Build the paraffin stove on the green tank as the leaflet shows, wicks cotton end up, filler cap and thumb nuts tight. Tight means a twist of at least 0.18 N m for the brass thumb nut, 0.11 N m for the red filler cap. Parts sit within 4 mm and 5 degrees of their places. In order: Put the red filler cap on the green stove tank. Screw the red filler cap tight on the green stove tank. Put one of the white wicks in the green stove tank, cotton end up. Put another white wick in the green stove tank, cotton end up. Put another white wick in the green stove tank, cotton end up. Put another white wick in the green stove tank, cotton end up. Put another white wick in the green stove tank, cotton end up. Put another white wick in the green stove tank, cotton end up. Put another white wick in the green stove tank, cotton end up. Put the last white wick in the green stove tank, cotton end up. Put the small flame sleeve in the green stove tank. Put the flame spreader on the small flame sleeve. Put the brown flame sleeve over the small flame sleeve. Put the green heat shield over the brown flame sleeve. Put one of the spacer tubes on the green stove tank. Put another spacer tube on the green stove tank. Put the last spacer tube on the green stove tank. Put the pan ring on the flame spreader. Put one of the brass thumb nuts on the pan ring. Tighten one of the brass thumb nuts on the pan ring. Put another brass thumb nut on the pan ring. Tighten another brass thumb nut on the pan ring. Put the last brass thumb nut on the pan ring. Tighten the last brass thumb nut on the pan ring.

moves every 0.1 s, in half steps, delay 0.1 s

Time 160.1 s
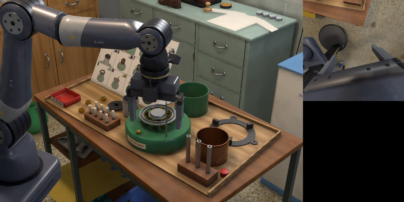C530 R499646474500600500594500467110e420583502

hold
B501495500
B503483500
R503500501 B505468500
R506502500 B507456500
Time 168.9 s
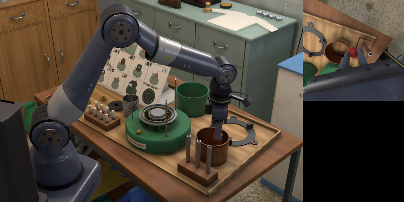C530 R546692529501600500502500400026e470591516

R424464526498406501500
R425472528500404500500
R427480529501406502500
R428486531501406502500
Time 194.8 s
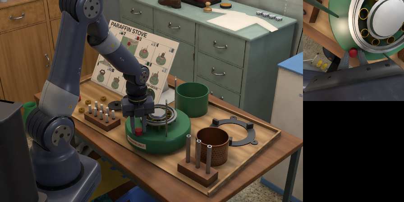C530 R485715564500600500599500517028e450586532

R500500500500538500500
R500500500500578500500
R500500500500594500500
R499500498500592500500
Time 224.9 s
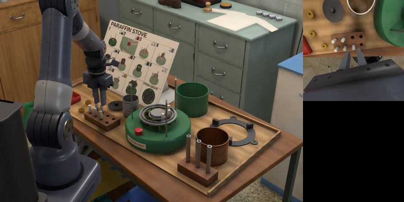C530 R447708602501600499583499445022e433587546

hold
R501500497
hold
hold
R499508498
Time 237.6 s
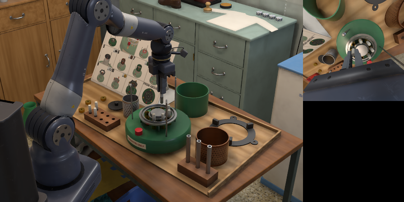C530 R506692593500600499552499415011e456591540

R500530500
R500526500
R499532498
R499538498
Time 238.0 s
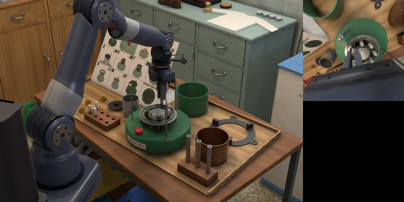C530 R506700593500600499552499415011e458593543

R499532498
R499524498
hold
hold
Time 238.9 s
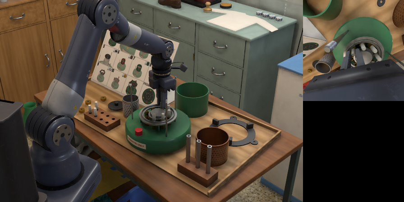C530 R506705593500600499551500414020e460595545

hold
hold
R499482498
R497466499
R487452506
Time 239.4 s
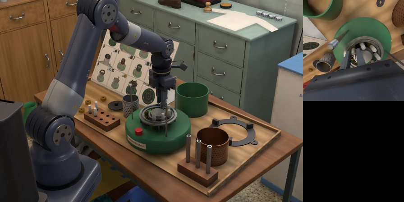C530 R506703593500600500551500414020e459594544

R472448517500498500504
R443462531
R417480541500496500500
R404496541
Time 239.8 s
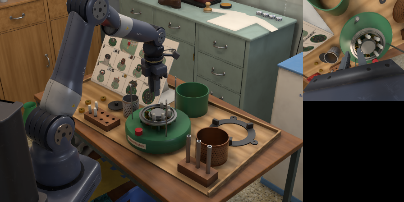C530 R497694598500600499552499415024e453591542

R398504535501496502500
R396508529501496502500
R398510524502496499500
R396516516500494500500
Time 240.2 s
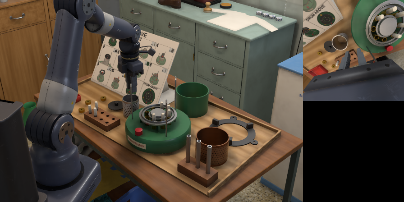C530 R472695607501600500555499417024e441588544

R396518510501494502500
R397524505501496502500
R403532499
R417540495501498502500
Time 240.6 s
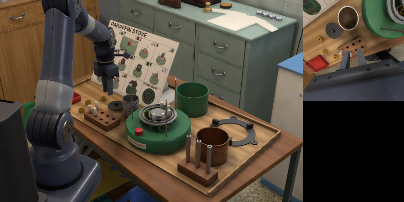C530 R449701608501600499558499418024e433587546

R439544492501496502500
R464538493
R486526496
R497514497
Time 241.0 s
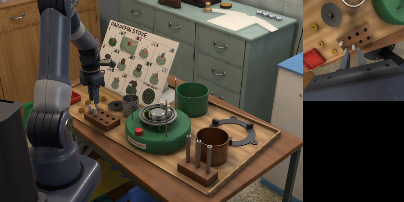C530 R440709607500600500559499420024e430589550

hold
hold
hold
hold
R502510499
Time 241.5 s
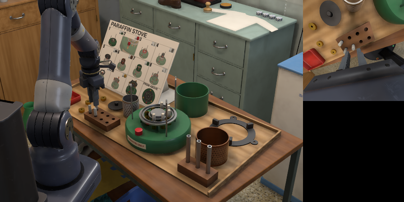C530 R440710607500600500559500419024e430589550

R502522499
R502532499
R502534499
R502528499
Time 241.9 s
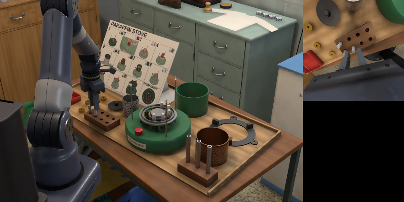C530 R440715607500600500559500419024e431591553

R501520497
hold
hold
hold
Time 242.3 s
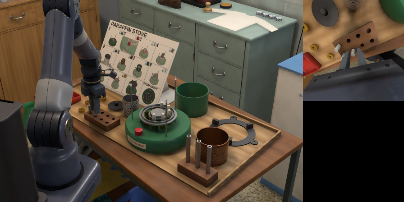C530 R441719607500600500559500419024e432593556

R500500500501500497477
hold
R499498498500500500500
R501498497
hold
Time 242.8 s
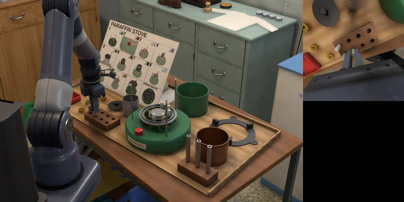C530 R440719607501600500559499420011e431593556

hold
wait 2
R499484498
R499468498
R502448499
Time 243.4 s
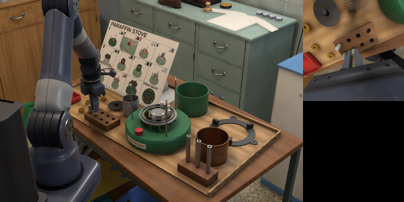C530 R440717607501600500559499420010e431593556

R506434500500502500500
R529436505500504500500
R554448510500506500500
R576456509500510500500
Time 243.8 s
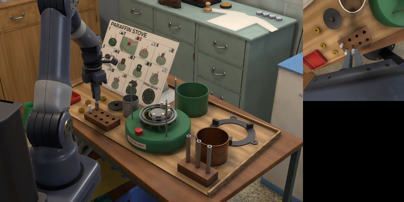C530 R447703609501600500557500418010e432588547

R589458501500512500500
R592458492500514500500
R588458480500516500500
R584458467500516500500
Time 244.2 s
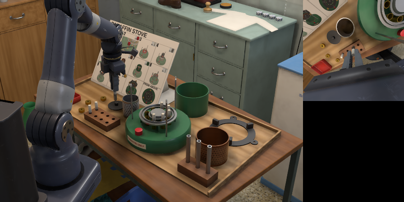C530 R466694607500600500548500412010e439587543

R583456457499516498500
R576460449499516498500
R570464438500514500500
R562472426500514500500
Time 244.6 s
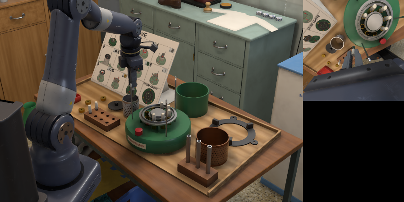C530 R483685596500600500537500407010e442584535

R554482420497514499500
R537502425497510499500
R522518438500508500500
R511524463
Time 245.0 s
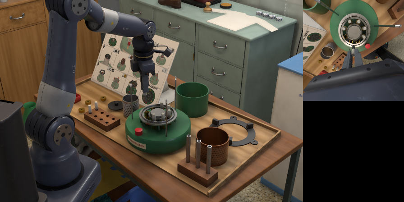C530 R492685580500600500529500404010e443582527

R503520484
R500514494497502499500
hold
R500500500500500500500
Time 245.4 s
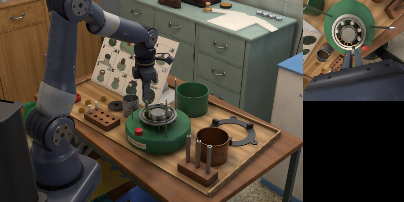C530 R492688578500600499528499404010e443582527

hold
hold
R500510500
R502524499
R502534499
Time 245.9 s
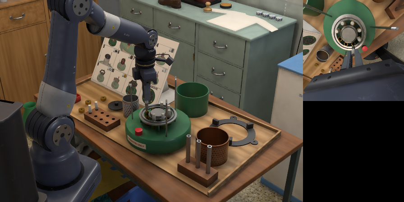C530 R492690578500600499528499404010e445583529

R502536499
R500530500
R499526498502500499500
R499532498
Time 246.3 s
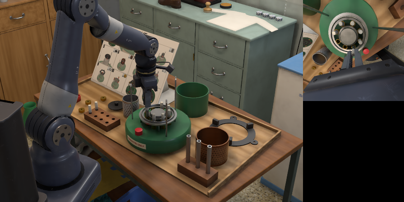C530 R493697578500600500528500404010e447585532

R499540498
R500534500
R500522500
R500510500
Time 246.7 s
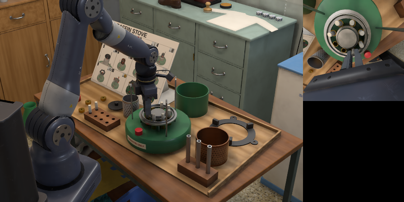C530 R493704578500600500528500404010e450586534

hold
hold
R499500498500500500515
R499500498500500500509
hold
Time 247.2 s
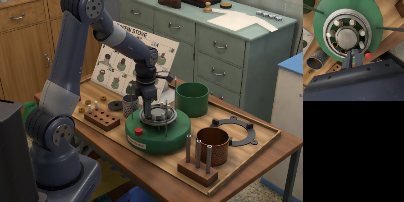C530 R493705578500600500528500404017e451587535

hold
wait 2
R500480500
R499462503
R497452518500498500500
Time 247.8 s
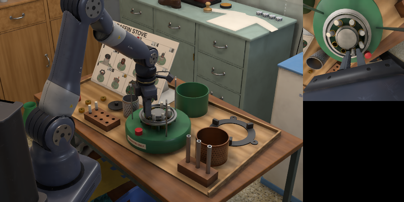C530 R493704578500600500528500404019e450586534

R491452538500492500504
R479466567500486500500
R463482589500480500500
R448496594500476500500
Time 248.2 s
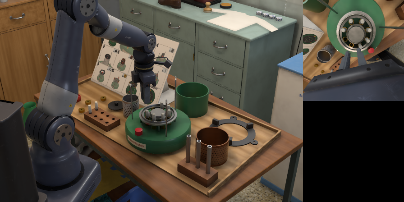C530 R489694590500600500535500406023e446586537

R436502590500474500500
R426508578501472502500
R417514568501470502500
R409518558502470499500
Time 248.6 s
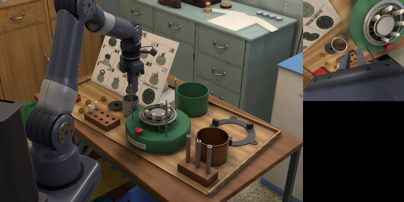C530 R477695607500600499551499414023e444589545

R404520547502470499500
R400526534501472502500
R400532523501476502500
R413540509500480500500
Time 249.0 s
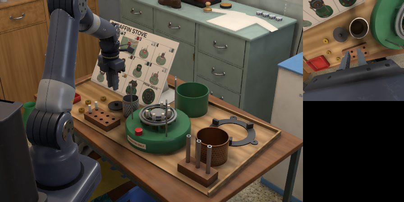C530 R456699618501600499569499428023e436591552

R432542498500484500500
R459536496501490502500
R482528495
R495514497
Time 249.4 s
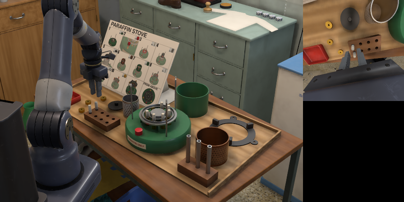C530 R440709619501600499578499437023e431594558

R499502498
R501498497502498499500
hold
hold
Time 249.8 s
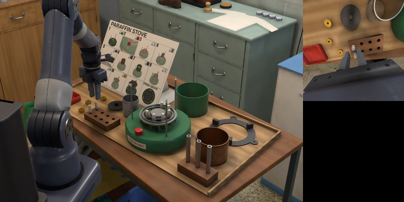C530 R440710619501600500578499438023e430594558

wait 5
R502508499
R502520499501502502500
R502530499
R502534499
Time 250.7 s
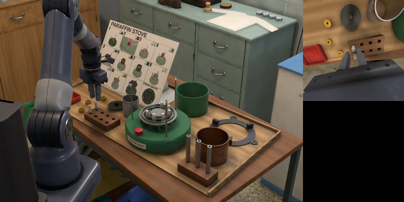C530 R440713619500600500578500437023e431596560

R501528497
R501518497
R499508498
R500502500500500500500
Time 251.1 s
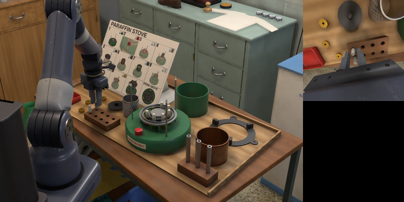C530 R440719619500600500578500437023e432598563

hold
R501498497500500500477
hold
hold
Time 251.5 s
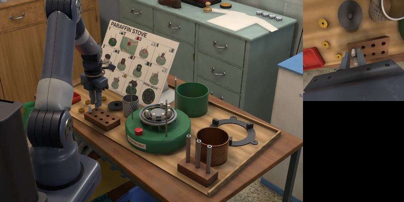C530 R440719619500600500578500437018e432598563

hold
hold
hold
R499482498
R499462498
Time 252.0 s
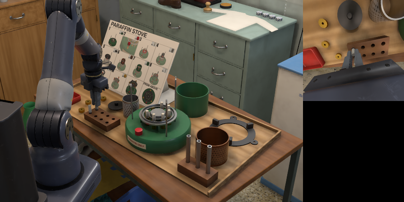C530 R440719619500600500578500437011e432598563

R501442497
R509430495
R536432482
R564442471500498500500
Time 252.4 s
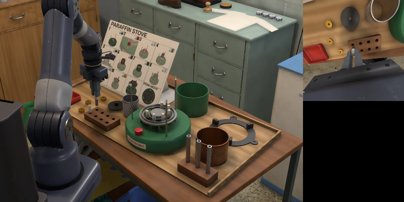C530 R444704618500600500578500437011e432591553

R582448461500496500500
R589452457499496498500
R591454456497496499500
R592456458498494501500
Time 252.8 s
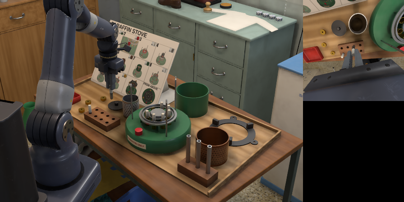C530 R462693609500600500580500440011e437587544

R592458458500494500500
R593460456499496498500
R595464455499496498500
R594472458499496498500
